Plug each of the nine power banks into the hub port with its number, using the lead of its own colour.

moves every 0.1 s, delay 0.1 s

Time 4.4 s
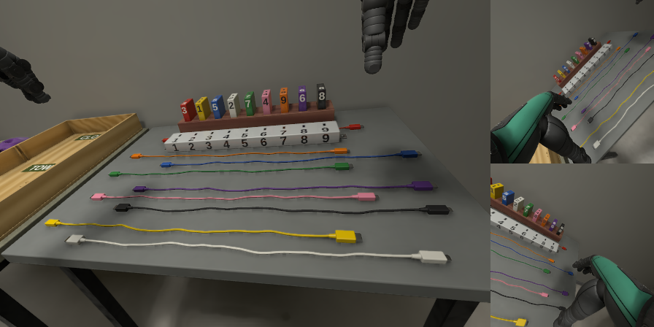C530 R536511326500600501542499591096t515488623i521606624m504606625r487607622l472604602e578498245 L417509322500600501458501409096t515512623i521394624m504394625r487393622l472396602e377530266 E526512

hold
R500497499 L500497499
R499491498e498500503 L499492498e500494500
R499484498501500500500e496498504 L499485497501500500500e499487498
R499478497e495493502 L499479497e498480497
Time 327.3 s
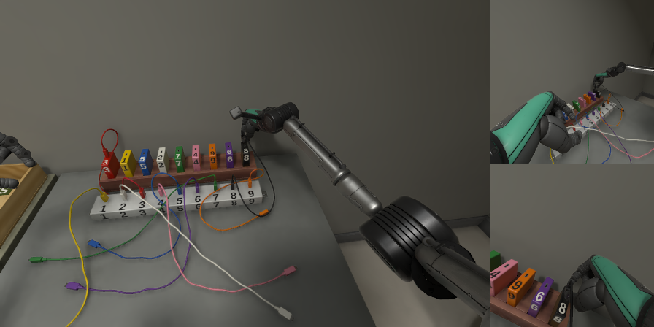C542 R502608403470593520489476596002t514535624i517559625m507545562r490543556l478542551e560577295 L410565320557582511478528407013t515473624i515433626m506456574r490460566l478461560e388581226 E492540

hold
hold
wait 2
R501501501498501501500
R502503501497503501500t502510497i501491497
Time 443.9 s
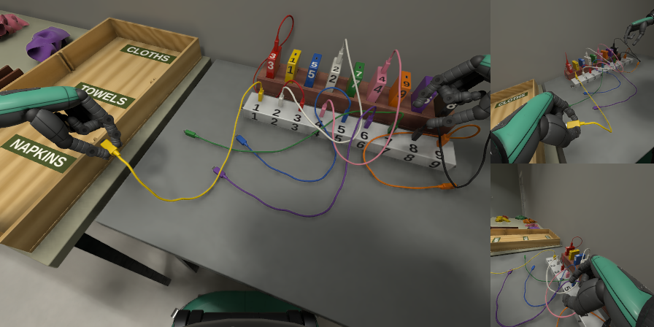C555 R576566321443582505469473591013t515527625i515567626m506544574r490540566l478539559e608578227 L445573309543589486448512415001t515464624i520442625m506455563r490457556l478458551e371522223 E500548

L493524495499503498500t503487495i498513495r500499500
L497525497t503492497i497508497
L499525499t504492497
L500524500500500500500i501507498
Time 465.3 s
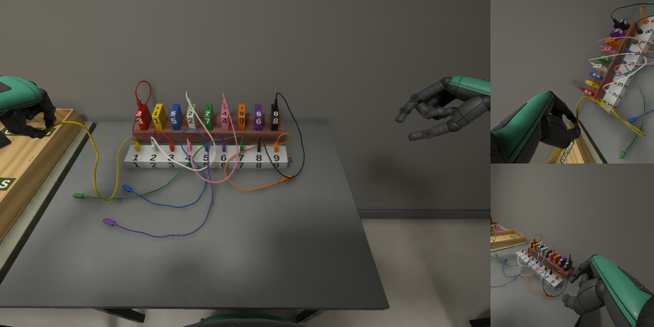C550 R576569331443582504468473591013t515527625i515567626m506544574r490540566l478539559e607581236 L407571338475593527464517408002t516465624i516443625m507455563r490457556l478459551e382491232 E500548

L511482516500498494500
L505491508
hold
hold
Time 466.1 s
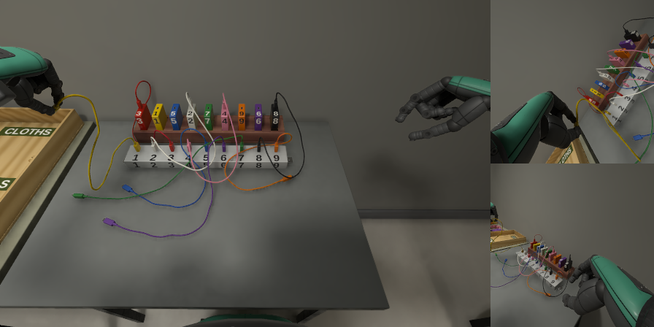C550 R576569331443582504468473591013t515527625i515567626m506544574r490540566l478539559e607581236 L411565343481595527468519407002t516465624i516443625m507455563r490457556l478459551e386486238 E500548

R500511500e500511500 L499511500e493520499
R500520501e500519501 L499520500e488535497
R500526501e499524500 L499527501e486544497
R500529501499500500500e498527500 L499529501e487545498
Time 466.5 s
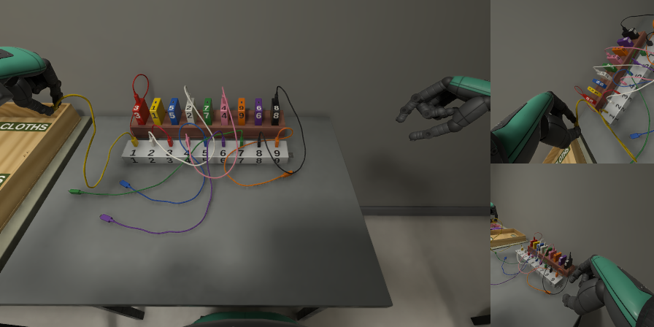C551 R576570329443582504468473591013t515527625i515567626m506544574r490540566l478539559e607581235 L411566342481595526467519407002t516465624i516443625m507455563r490457556l478459551e381492235 E500548

R500525500e499525501 L500525500e491538498
R500520500e500523501 L500521499t502475490l500499500e496531498
R500520499e500522501 L500520499e497528498
R500519499e500522501 L500519500e498527499
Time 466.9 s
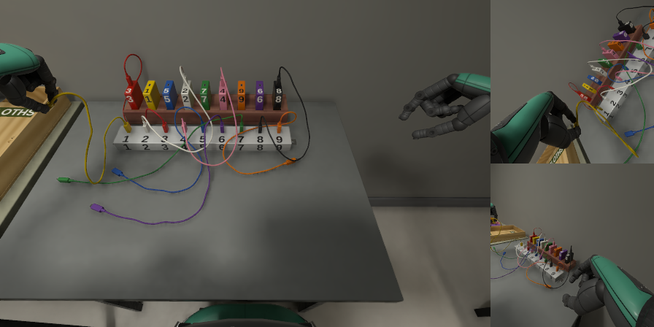C553 R576570326443582504469474591013t515527625i515567626m506544574r490540566l478539559e606581231 L411566338481595526467519407002t515465624i516443625m507455563r490457556l478458551e379496231 E500548

R500519500e500523502 L500519500e498527499
R500519500e500523502 L500519500e498528498
R500516500501500500500e500523503 L500516499e500526496
R500509499e502518504 L500508499e501520495
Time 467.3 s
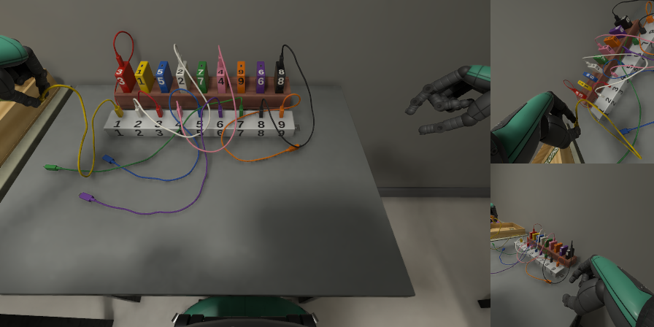C555 R576569322443582504469474591013t515527625i515567626m506544574r490540566l478539559e606580229 L411565335481595526467519407002t515465624i516443625m507455563r490457556l478458551e378496227 E500548

L500501498e500511496
R500498499 L500498499
hold
hold
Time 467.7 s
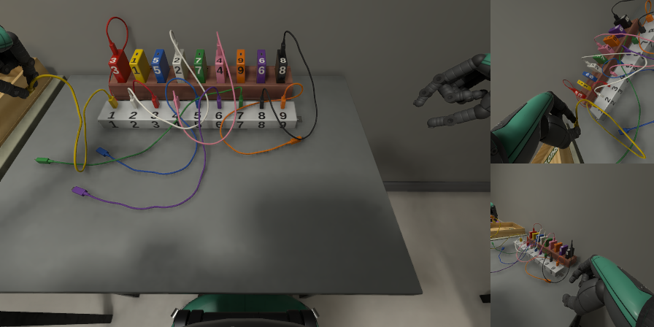C555 R576565321443582505469473591013t515527625i515567626m506544574r490540566l478539559e607580228 L411561333481595526467519408002t515465624i516443625m507455563r490457556l478458551e378497224 E500548

hold
hold
L505499507500498497500
L510497513499497494500
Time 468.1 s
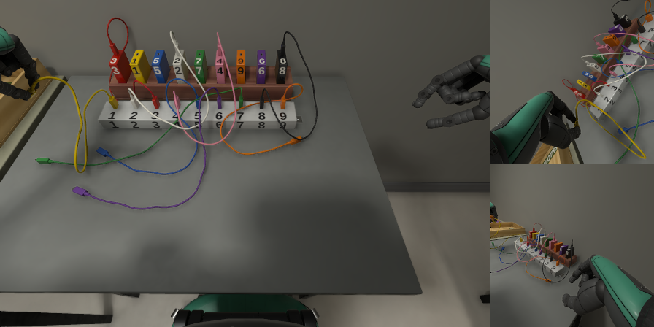C555 R576566321443582505469473591013t515527625i515567626m506544574r490540566l478539559e607580228 L411562333481595526467519407002t515465624i516443625m507455563r490457556l478458551e378497224 E500548

L515497519499497491500
L517497522499497491500
L517497522498496490500e491532527
L516496522498495490500e498512526
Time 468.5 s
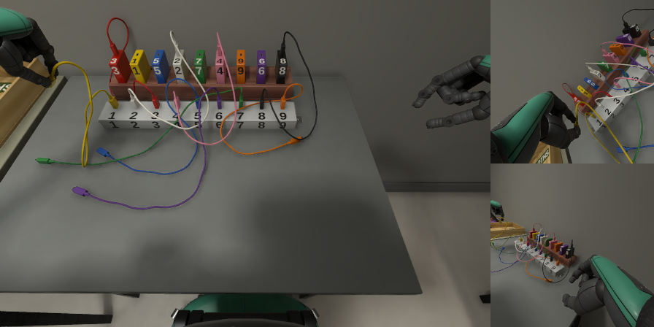C555 R576566321443582505469473591013t515527625i515567626m506544574r490540566l478539559e607580228 L418560341492597523474520406002t515465624i516443625m507455563r490457556l478458551e374506232 E500548

L517496525498496490500e509481528
L520495529499496489500e516466531
L522496534499496489500
L521496542499496488500
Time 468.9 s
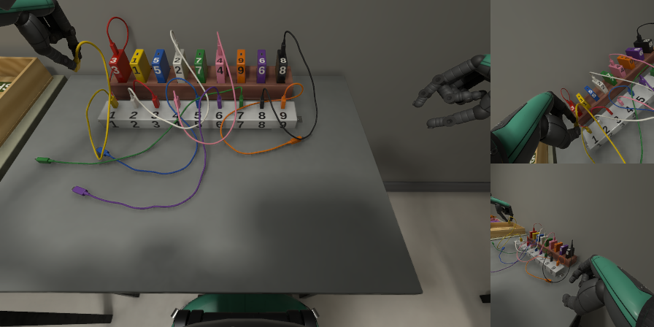C555 R576565320443582505469473591013t515527625i515567626m506544574r490540566l478539559e607580228 L426558353507598519485520403002t515465624i516443625m507455563r490457556l478458551e379500248 E500548

L520496549498496488500
L517496553499496489500
L513497555499497491500
L510498556500497492500
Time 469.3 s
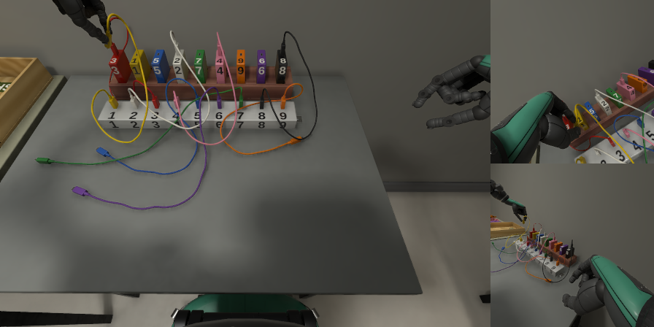C555 R576566320443582505469473591013t515527625i515567626m506544574r490540566l478539559e607580228 L433557371519597516493518402001t515465624i516443625m507455563r490457556l478458551e387495262 E500548

L508503553500497493500
L506514545500498495500
L504525534501499496500
L501533520501499498500
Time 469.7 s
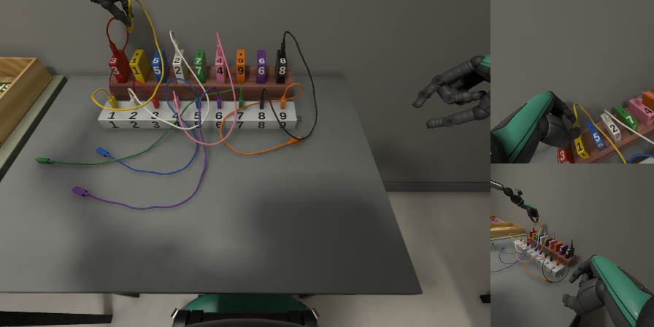C555 R576566320443582505469473591013t515527625i515567626m506544574r490540566l478539559e606580228 L436562392527595515498516401001t515465624i516443625m507455563r490457556l478458551e399504282 E500548

L500535508501499499500
L500529502t502474489
L500521500
L499511500
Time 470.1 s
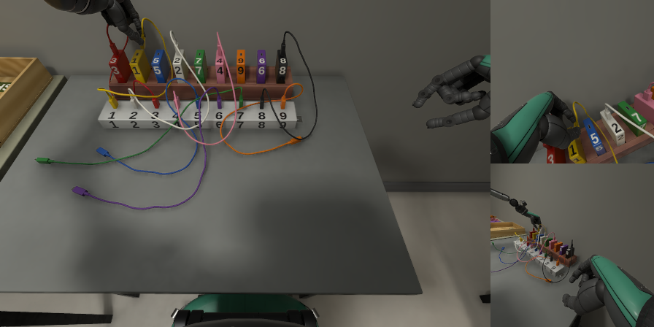C555 R576566320443582505469473591013t515527625i515567626m506544574r490540566l478539559e607580228 L436573395528595516499517401001t515465624i516443625m507455563r490457556l478458551e400509285 E500548

L499505500
hold
hold
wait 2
L496497500501499500500
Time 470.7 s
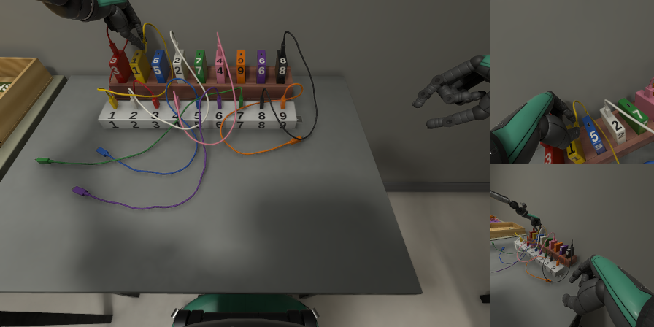C555 R576566320443582505469473591013t515527625i515567626m506544574r490540566l478539559e607580228 L436576395528595516499517402001t515465624i516443625m507455563r490457556l478458551e400510286 E500548

L492495500503497500500t502478491i504521491
L489496500504495499500t502480492i504519492
L489498500504495499500t501481493i503518493
L492499500503497499500t502482494i502517494
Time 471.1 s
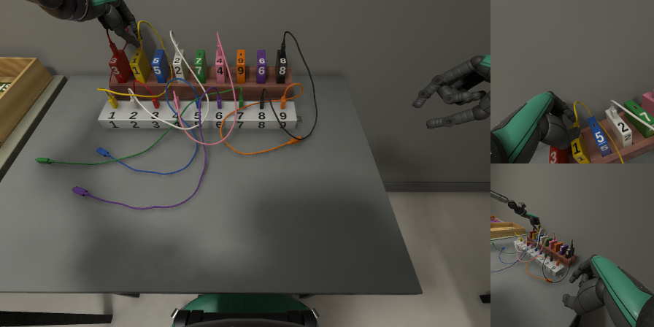C555 R576566320443582505469473591013t515527625i515567626m506544574r490540566l478539559e607580228 L432574395528594521504521402001t514465624i519443626m507455563r490457556l478458551e400508285 E500548

Lt503484495i499516494
Lt504484495
Lt504485495i502516494
hold
